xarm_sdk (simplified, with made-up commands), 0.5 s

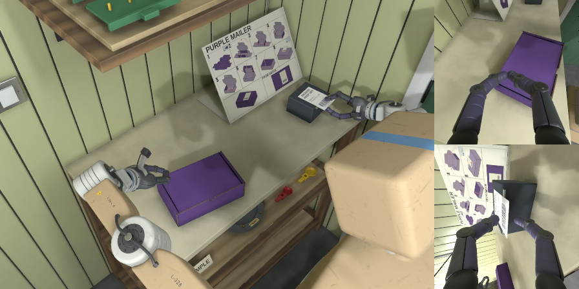R 584 -541 76, 90 26 -34, -33 -8 -94, 26, tips 0 -21 146, 0 21 147. L 611 135 142, 29 -73 -62, -93 -37 0, 0, tips 0 9 146, 0 -4 146. Base. Camera -74 419 1053, 55 -39 -74, -57 -82 0
right.set_servo_cartesian([584.0, -540.8, 75.9, -109.8, 0.9, -74.2])
right.set_gripper_position(176)
right.move_thumb(0.0, -21.4, 146.4)
right.move_index(0.0, 21.4, 147.1)
left.set_servo_cartesian([611.2, 134.6, 141.6, 179.9, -51.7, -67.9])
left.set_gripper_position(0)
left.move_thumb(0.0, 8.6, 145.7)
left.move_index(0.0, -4.3, 146.2)
base.move(0.0, 0.0, 0.0)

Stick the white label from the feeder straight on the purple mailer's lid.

right.set_servo_cartesian([583.8, -540.9, 76.7, -109.8, 0.9, -74.2])
right.set_gripper_position(97)
right.move_thumb(0.0, -15.4, 146.4)
right.move_index(0.0, 15.4, 147.1)
left.set_servo_cartesian([611.3, 134.7, 141.5, 179.9, -51.7, -67.9])
left.set_gripper_position(1)
left.move_thumb(0.0, 5.4, 144.3)
left.move_index(0.0, 0.0, 144.2)
base.move(-0.2, 0.0, 0.0)
